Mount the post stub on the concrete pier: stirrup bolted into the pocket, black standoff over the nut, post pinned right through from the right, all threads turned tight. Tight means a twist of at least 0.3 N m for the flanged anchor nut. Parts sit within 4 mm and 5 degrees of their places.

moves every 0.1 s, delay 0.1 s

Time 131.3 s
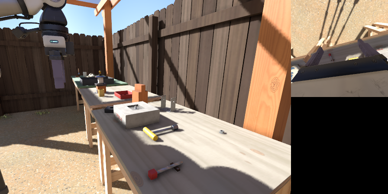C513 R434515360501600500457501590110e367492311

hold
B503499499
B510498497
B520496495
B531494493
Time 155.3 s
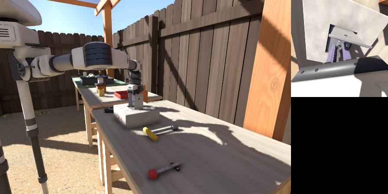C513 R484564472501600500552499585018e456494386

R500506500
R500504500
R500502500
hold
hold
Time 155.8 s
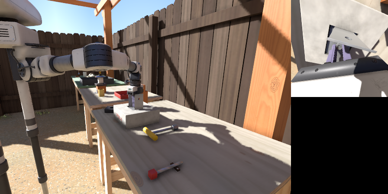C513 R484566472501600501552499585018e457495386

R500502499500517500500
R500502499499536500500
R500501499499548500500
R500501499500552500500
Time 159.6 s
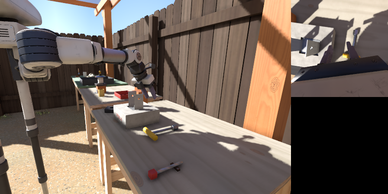C513 R509545439543585532571490430044e428493349

R521534468512518491500
R515541477509513493500
R509544486506509496500
R505545493503505498500
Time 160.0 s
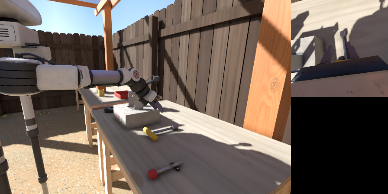C513 R518559426560573533550498413044e419510342

R502540497
R500528499
R500516500
R500507500
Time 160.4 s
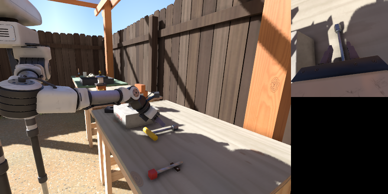C513 R519575424563571532546500411044e418522343

hold
hold
hold
R500503500
R501508500
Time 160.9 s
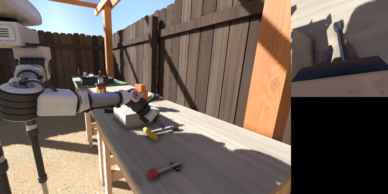C513 R519577424563571532546500411044e418524343

R501514500
R500517500
R500516500
R500511500e501505502
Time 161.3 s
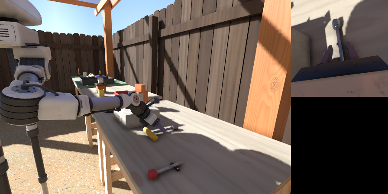C513 R520582424563571532546500411044e418527344

R500505500e501499500
R500501500
hold
R500500500500500500460
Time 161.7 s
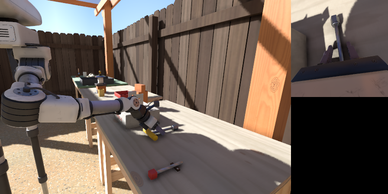C513 R520585424563571532546500411044e418528344

R500500500500500500460
R500500500500500500460
hold
R500500500500500500460
hold
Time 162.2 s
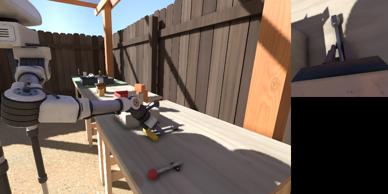C513 R520585424563571532546500411018e418528344

hold
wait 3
R500494500
R500485500
R500471500
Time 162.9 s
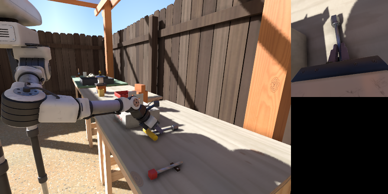C513 R520584424563571532546500411011e418528344

R500460500
R500453499
R500451500
R500451500e500467497
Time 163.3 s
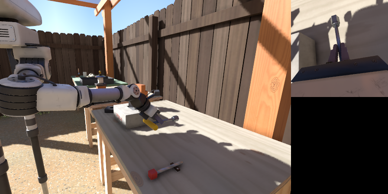C513 R520569424563571532546500411011e418519342

R500451500
R501451499
R500452500499500500500
R499452502497498499500
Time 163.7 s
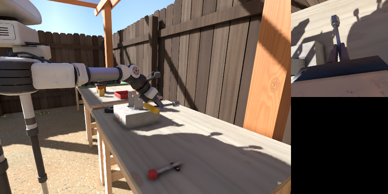C513 R520548424563571532546500411011e418506341

R497454507493494497500
R491465515483485493500
R485477523473476489500
R482485528467471488500
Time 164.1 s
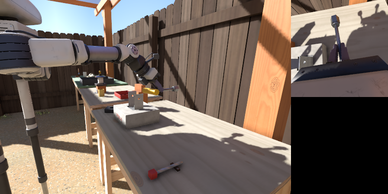C513 R518530427563571530555486417011e419493343

R482487528466470489500
R481488528466470490500e510474516
R481488528466470490500e515490515
R481488528466470491500e519498515
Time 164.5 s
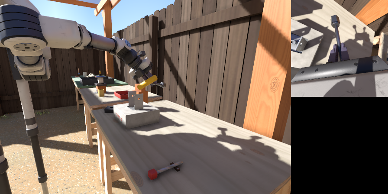C513 R509524438565572523575444464011e422479349

R482487528465470492500e522497517
R481487528465471493500e524496520
R481487529465471494500e524493523
R481487528465470495500e524493526
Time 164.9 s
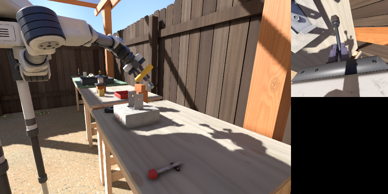C513 R501519450567572515567432529011e431478356

R480487528464470496500e525494528
R480486528464470497500e526496531
R480487528464471498500e526497534
R481492527465472499500e521491535
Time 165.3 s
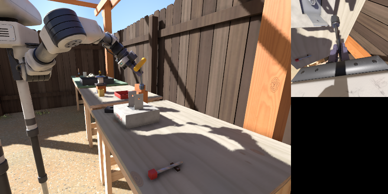C513 R492514462569572506537458583011e441475368

R482501525468474499500e521497535
R488521516479483500500e518509522
R495540507491493500500e514518509
R499547501
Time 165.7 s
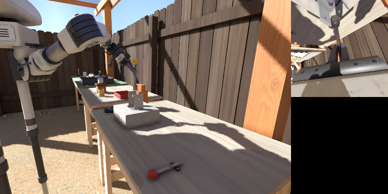C513 R485516472570572498504498600011e449475382

R499544500
R499532499
R499520500
R499509500
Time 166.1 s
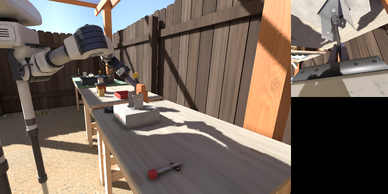C513 R485534472570571498503500600011e452482383

hold
hold
hold
hold
R501501500500500499500
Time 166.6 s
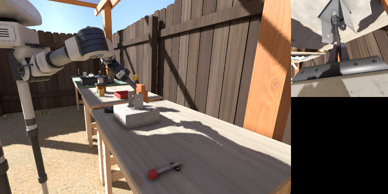C513 R484536472570571498503500600011e453483383

R502503501500500498500
R501505501
R500505500
R500505500
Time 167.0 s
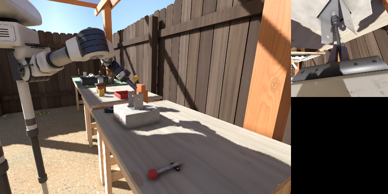C513 R485538472571570498503500600011e453484384

R499504500
hold
hold
R500499500
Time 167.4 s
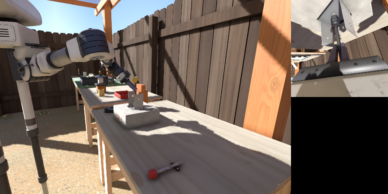C513 R485539472571570498503500600011e453484384

hold
hold
R500501500
R500503500500500500533
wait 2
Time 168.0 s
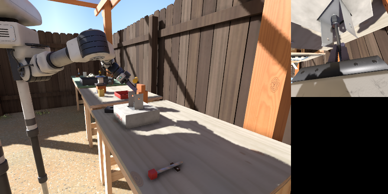C513 R485540472571570498503500600011e454485384

hold
hold
hold
R500501500
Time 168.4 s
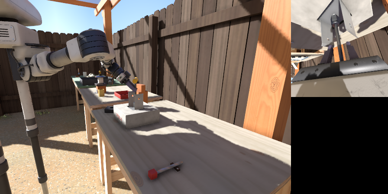C513 R485540472571570498503500600044e454485384

hold
R499500500
R495496500
R491490501500500501540
R486484503501500506540
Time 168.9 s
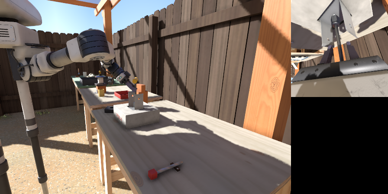C513 R484540472571570498503500600044e453484384

R483481505501500512540e499498500
R486484507501500518540e502503502
R491489509501500522540
R494491510502500525540
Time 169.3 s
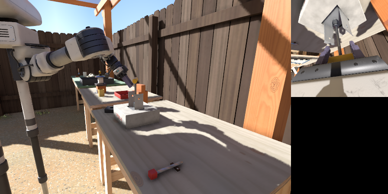C513 R478533474559581499503500600070e453484384

R495492509502500525500
R496493509502500525500
R497494509501500525500e506502513
R498494508501500522500e503494511
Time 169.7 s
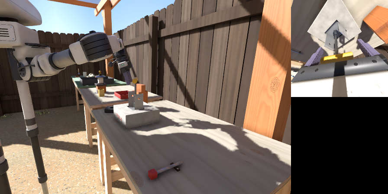C513 R476529477526596500503499600110e456487388

R498494508501500517500e504496513
R498496515501500510500e506499516
R500499523
R502501528
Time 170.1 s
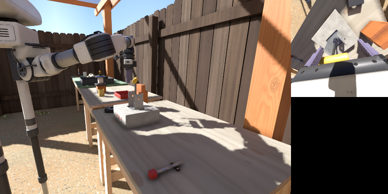C513 R474527482501600500502500600110e458485394

R506501528500499499500
R512500525
R519500520
R526500513
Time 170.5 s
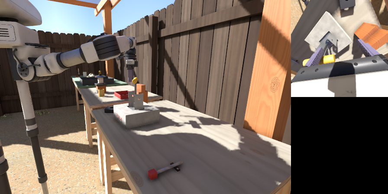C513 R477527493501600500501500600110e460485405

R531500506
R533500493500499500500
R531501481
R522500470
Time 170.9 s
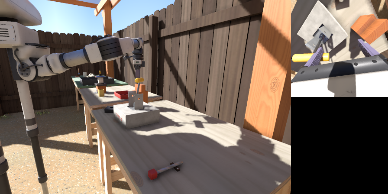C513 R488527496500600500501500600110e461486411

R509500464500499499500
R493500464
R479500468500499500500
R468500480
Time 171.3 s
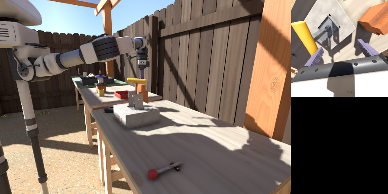C513 R493528483501600500500500600110e459486400

R462501493500499500500
R463500510
R469500522
R482500533500499501500
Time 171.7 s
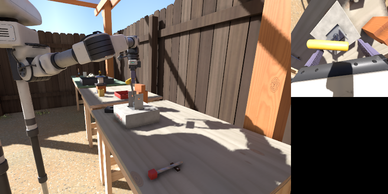C513 R479528478502600501499499600110e457486392

R496501537
R512501535
R524500529500499500500
R533500516
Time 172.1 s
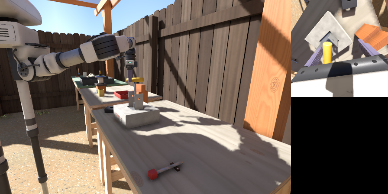C513 R476528492501600501498499600110e460485404

R537500502
R534500485
R527500473500499499500
R513500465
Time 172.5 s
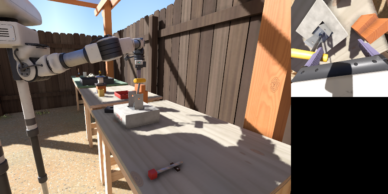C513 R490528495500600500497500600110e461486410

R499500463500499500500
R483500467
R472500474
R464500489500499500500
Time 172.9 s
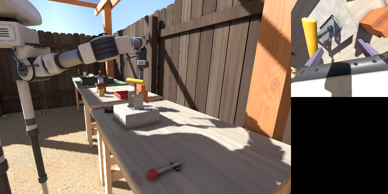C513 R491528480501600501496499600110e459486397

R463501501
R475500504
R491500502
hold
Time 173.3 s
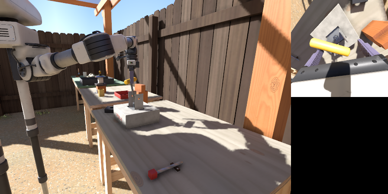C513 R478528478502600501495499600110e456486391

hold
hold
hold
R491500514
